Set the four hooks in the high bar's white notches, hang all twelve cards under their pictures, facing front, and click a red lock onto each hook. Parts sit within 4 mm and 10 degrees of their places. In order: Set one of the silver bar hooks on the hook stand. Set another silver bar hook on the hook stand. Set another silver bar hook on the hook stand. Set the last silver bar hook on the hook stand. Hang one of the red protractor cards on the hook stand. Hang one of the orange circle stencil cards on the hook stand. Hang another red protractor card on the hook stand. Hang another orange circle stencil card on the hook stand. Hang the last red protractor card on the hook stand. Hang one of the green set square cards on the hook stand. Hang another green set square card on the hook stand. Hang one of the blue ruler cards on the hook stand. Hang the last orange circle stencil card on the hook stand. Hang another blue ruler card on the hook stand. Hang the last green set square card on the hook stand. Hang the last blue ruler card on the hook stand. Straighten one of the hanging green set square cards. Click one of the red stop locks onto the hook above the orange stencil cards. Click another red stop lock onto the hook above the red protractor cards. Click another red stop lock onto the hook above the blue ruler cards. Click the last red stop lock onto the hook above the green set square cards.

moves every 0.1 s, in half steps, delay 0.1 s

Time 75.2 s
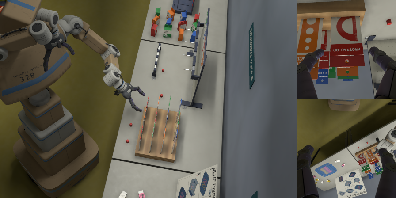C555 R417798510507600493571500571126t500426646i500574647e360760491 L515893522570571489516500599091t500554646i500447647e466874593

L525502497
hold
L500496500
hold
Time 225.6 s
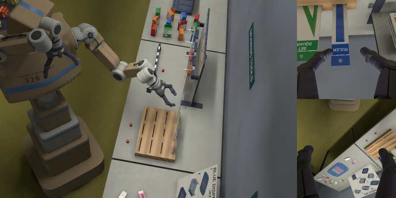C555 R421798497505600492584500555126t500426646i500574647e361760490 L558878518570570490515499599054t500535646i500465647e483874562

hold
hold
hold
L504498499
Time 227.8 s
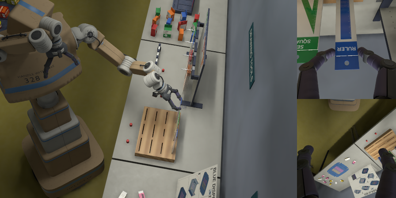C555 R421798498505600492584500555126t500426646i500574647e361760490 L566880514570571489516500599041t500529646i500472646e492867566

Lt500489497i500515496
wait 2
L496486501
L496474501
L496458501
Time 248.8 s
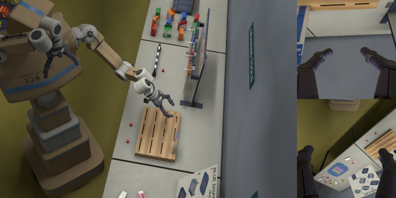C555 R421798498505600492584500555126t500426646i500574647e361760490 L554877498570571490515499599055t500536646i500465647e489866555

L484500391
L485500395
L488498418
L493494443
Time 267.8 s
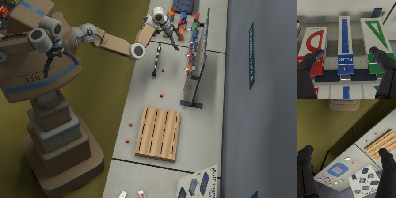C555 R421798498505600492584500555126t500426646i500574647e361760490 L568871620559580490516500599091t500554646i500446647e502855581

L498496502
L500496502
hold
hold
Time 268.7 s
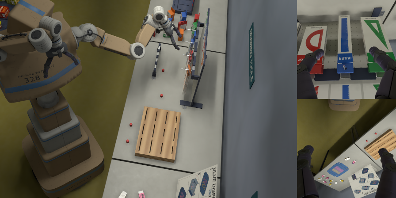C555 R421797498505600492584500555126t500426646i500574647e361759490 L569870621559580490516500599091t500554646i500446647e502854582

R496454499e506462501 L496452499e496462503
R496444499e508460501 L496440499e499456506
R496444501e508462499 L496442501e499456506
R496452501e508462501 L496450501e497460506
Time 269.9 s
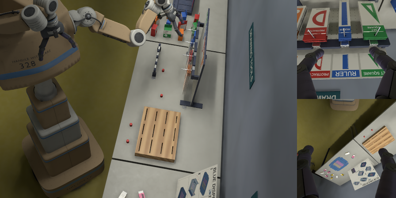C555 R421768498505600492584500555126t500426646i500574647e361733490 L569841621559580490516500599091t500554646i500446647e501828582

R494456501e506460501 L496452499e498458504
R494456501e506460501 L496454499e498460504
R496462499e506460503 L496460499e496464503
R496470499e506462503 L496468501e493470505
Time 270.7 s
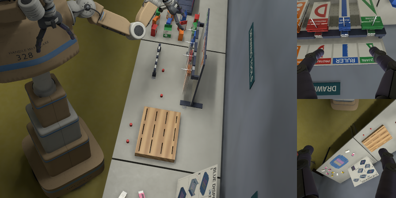C555 R421757498505600492584500555126t500426646i500574647e361719490 L569830621559580490516500599091t500554646i500446647e500816582

hold
hold
B503496493
B510486477
B518474459
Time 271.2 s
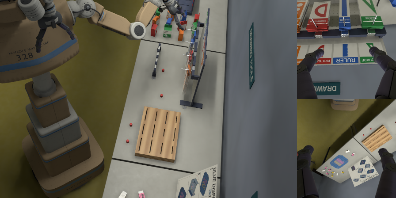C555 R420757497505600492584500554126t500426646i500574647e360719490 L569830620559580490517500599091t500554646i500446647e500816581

B524466446
B526463443
B525466447
R501500508 B518475461
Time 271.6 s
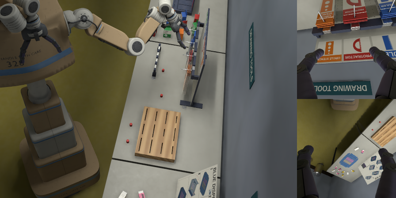C555 R407757477504600492591500542126t500426646i500574647e346718478 L571830578558580482530500595091t500554646i500446647e498816549

B509488479
hold
hold
hold
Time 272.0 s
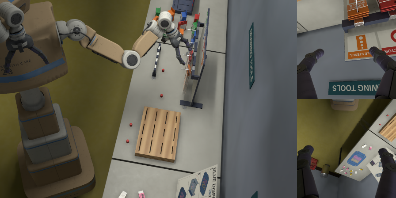C555 R399757468504600491594500535126t500426646i500574647e340719474 L570830556556580478537500593091t500554646i500446647e496815534

hold
hold
hold
hold
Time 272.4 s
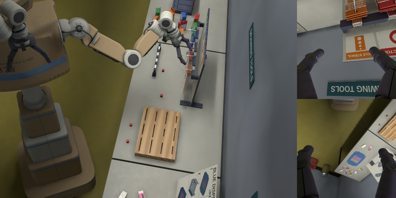C555 R400757467503600491594500535126t500426646i500574647e340719473 L571830556556580478537500593091t500554646i500446647e495816533

L499498508
hold
hold
L484508486502500502500t500489500i500510500
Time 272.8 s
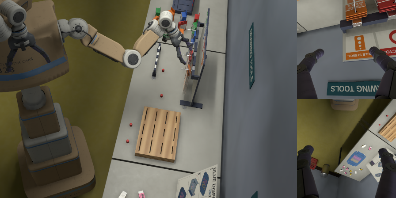C555 R400757468503600491593500536126t500426646i500574647e340719474 L571830557556580478537500593091t500554646i500446647e495816534

L469524472501498506500t500488500i500512500
L451546455503496510500i500512500
L441562444504494515500t500495500i500512500
L436570437504494517500t500497500i500512500
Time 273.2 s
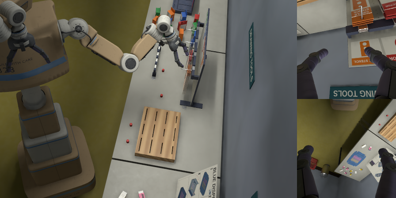C555 R400757468503600491594500535126t500426646i500574647e340719473 L566835551553582480535500594070t500543646i500456647e491820529

L434570437504496517500t500497500i500512500
L434570435504496517500t500491500i500512500
L434572435504496517500t500488500i500511500
L434572435504496517500t500488500i500505500
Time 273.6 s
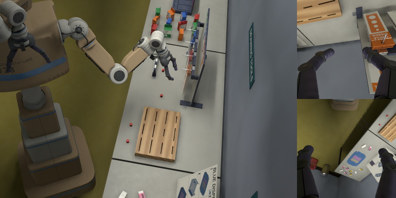C555 R400757468503600491593500536126t500426646i500574647e340719473 L553851538544588485531501595053t500539646i500469647e478832521

L434570435504496517500t500495500
L434572433502494516500t500496499i500508498
L436570435502494516500t500495500i500502500
L436570435504496517500t500496499i500504499
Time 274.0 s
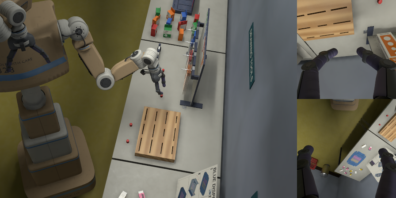C555 R400757468503600491593500535126t500426646i500574647e340719474 L539866524534593489527501596036t500528646i500476647e463841521

L434570435504496517500t500497500i500498501
L434570435502496516500
L436570435502496514500
L434572435502494516500
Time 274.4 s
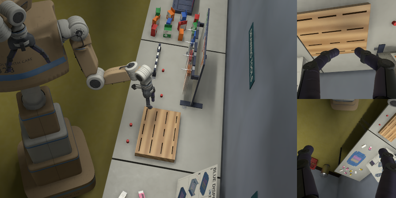C555 R400757468503600491593500535126t500426646i500574647e340719474 L526881511524597493524501597030t500524646i500478647e452847526

L434572435504494517500
L438568435502496516500
L438568435502496516500
L436570433502494516500
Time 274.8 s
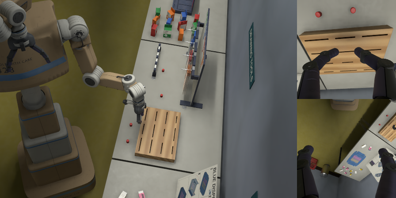C555 R400757468503600491593500535126t500426646i500574647e340719474 L513897497513599497520500598030t500524646i500477647e449849531

L438568437502494514500
L450554451502496512500
L462538465501498508500
L480516481
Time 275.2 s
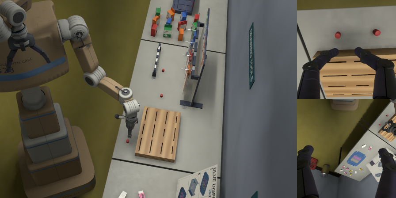C555 R400757468503600491593500536126t500426646i500574647e340719474 L501912484502600500516499599030t500524646i500477647e451848530

L491502495498500502500
hold
hold
hold
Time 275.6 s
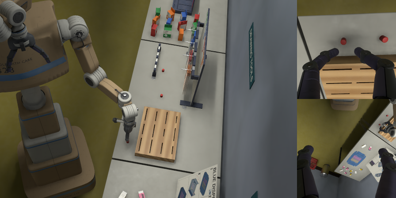C555 R400757468503600491593500535126t500426646i500574647e340719474 L498914482500600500516500599030t500524646i500477647e451848529

hold
L500496500
hold
hold
hold
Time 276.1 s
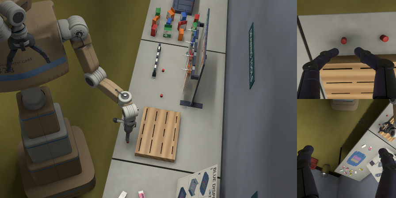C555 R400757468503600491593500535126t500426646i500574647e340719474 L499914482500600500516500599030t500524646i500477647e452848529

L496506499
L497518496
L495532493
L495540493
L495544495
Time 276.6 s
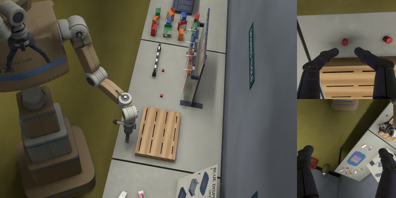C555 R400757468503600491593500535126t500426646i500574647e340719474 L498918481500600500516500599030t500524646i500477647e454847529

L494540497
L496528499
L498516502
hold
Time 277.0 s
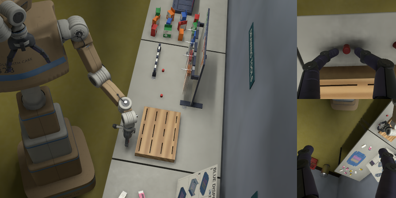C555 R400757468503600491593500536126t500426646i500574647e340719474 L498927480500600500516500599030t500524646i500477647e457846529

hold
hold
Lt500496500i500506500
hold
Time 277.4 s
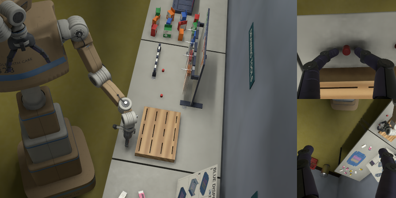C555 R400757468503600491593500535126t500426646i500574647e340719474 L498928480500600500516500599030t500524646i500477647e457846529

Lt500496500
Lt500496500i500506499
Lt500496500i500506500
Lt500496500
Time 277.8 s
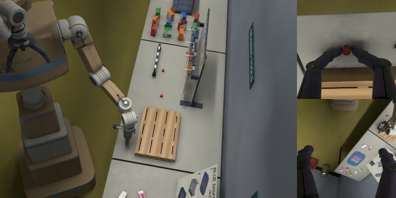C555 R400757468503600491593500535126t500426646i500574647e340719474 L498928480500600500516500599018t500518646i500484647e457846529

Lt500496500i500505500
Lt500499500i500501499
Lt500497498i500506497
Lt500493497i500511495
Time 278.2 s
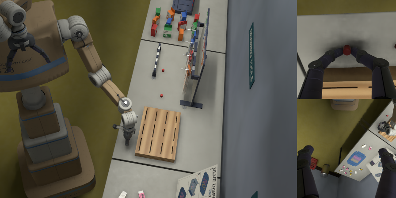C555 R400757468503600491593500535126t500426646i500574647e340719474 L498928480500600500516500599013t500516646i500487647e457846529

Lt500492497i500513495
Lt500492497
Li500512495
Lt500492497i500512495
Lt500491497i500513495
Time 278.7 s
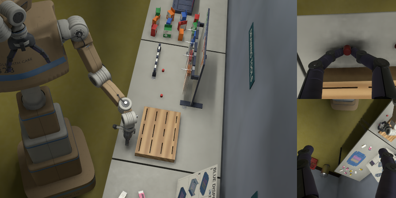C555 R400757468503600491593500535126t500426646i500574647e340719474 L498928480500600500516500599010t500515645i500488646e457846529

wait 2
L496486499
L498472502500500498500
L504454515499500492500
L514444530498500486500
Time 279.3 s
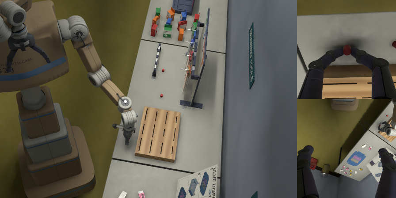C555 R400757468503600491593500535126t500426646i500574647e340719474 L498924480501600500516500599010t500515646i500488646e456846529

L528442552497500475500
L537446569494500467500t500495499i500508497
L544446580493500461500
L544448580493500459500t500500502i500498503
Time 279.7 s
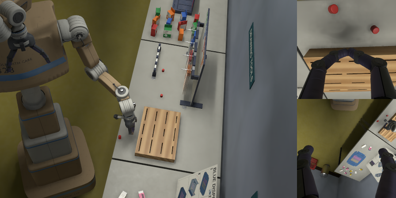C555 R400757468503600491593500535126t500426646i500574647e340719474 L505913491520598497516500599000t500509644i500496643e451849541

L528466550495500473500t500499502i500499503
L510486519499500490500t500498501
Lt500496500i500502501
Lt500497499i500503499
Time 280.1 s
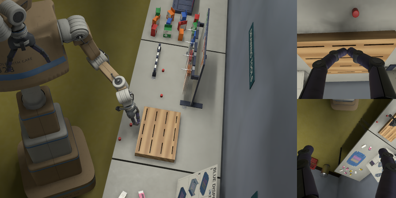C555 R400757468503600491593500535126t500426646i500574647e340719473 L511908500534594495516500599000t500509646i500494647e452847558

Lt500494497i500509496
Lt500496498i500506497
hold
L492498497500500502500t500499499i500502498
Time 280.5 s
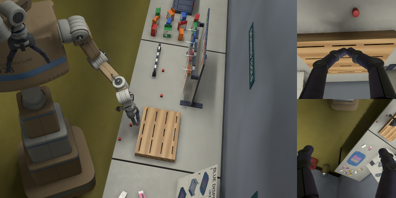C555 R400757468503600491593500535126t500426646i500574647e340719473 L511908500534594495516500599000t500508646i500495647e452847558

L483500490501500506500t500507500i500493500
L467504478502500512500t500514500i500484500
L452508470504500519500t500515500i500483500
L439512460503500525500t500510500
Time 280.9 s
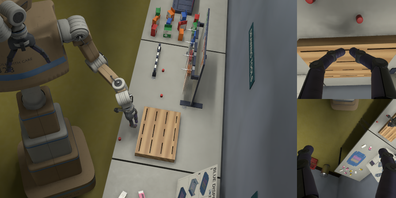C555 R400757468503600491593500535126t500426646i500574647e340719473 L506909496528596496516500599013t500517646i500487646e450848554

L431514457504500529500i500493500
L431512455504500529500
L437512460505500527500
L450510467503500521500
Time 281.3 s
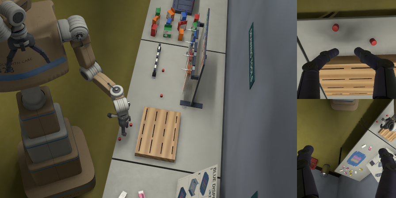C555 R400757468503600491593500535126t500426646i500574647e340719474 L493913487509600498516500599030t500523646i500477646e444850541

L466504479502500514500
L481500489
L490498497
hold
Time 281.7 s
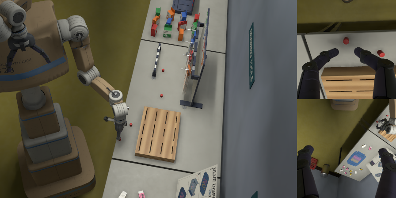C555 R400757468503600491593500535126t500426646i500574647e340719474 L486914483500600500516500599030t500523646i500477646e442850534

hold
hold
hold
L498498504
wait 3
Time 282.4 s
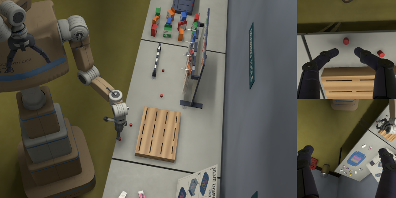C555 R400757468503600491593500535126t500426646i500574647e340719474 L487914484501600500516500599030t500523646i500477646e442850534

L498506502
L496518501500500502500
L496532501
L496540499
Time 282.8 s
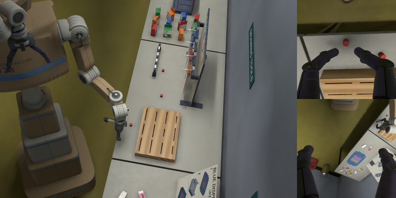C555 R400757468503600491593500535126t500426646i500574647e340719474 L486917484500600500516500599030t500523646i500477646e443850534

L498544502
L496540501
L498528502
L496516501
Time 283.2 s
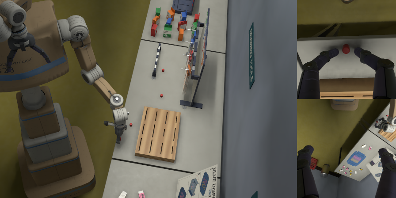C555 R400757468503600491593500536126t500426646i500574647e340719474 L486926484499600500516500599030t500523646i500477646e447850535

hold
L498500502
hold
hold
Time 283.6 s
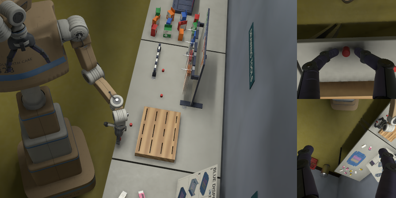C555 R400757468503600491593500535126t500426646i500574647e340719474 L486928484500600500516500599030t500523646i500477646e448850535

Lt500496500i500504500
hold
Lt500496500
Lt500496500i500504500
Lt500496500i500504500
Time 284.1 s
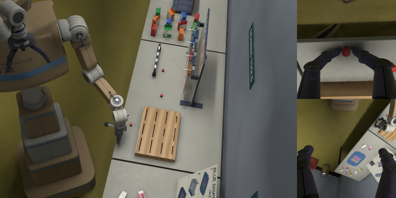C555 R400757468503600491593500535126t500426646i500574647e340719474 L486928484500600500516500599023t500520646i500480646e448850535

Lt500496500i500504500
Lt500496500i500504500
Lt500496500i500504500
Lt500498500i500501500
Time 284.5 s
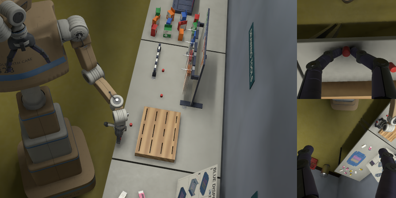C555 R400757468503600491593500535126t500426646i500574647e340719474 L486928484500600500516500599014t500515646i500484646e448850535

Lt500498499i500504498
Lt500495497i500509496
Lt500492497i500513495
hold
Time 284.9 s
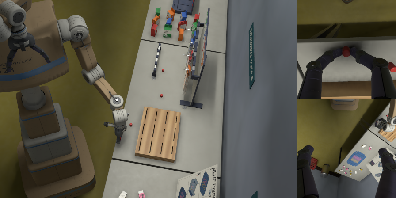C555 R400757468503600491593500535126t500426646i500574647e340719474 L486928484500600500516500599012t500514645i500486646e448850535

Li500511496
Lt500492497
hold
hold
L498484500
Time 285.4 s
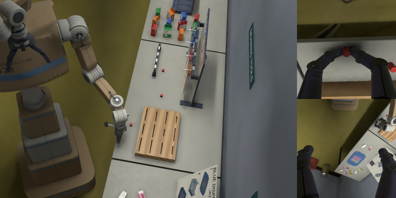C555 R400757468503600491593500535126t500426646i500574647e340719474 L486928484500600500516500599011t500514646i500486646e448850535

L498466500
L496442499
L496422501
L498424504
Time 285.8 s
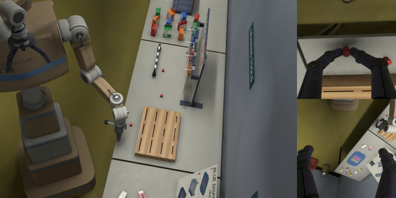C555 R400757468503600491593500535126t500426646i500574647e340719474 L486920483500600500516501599011t500514646i500486646e445850535

L498442502
L498468502
hold
hold
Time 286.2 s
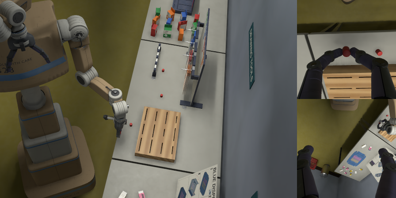C555 R400757468503600491593500535126t500426646i500574647e340719474 L486911484500600500516500599011t500514646i500486646e440850532

R496498501 L498496500
hold
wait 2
L496496499
hold
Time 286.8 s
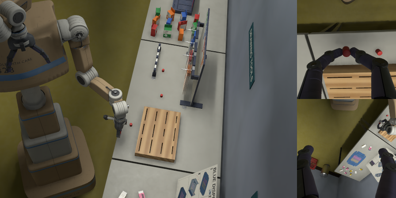C555 R400757468503600491593500536126t500426646i500574647e340719474 L486911484500600500516500599011t500514646i500486646e441850532

hold
hold
B497502500
B489506501
B482509502
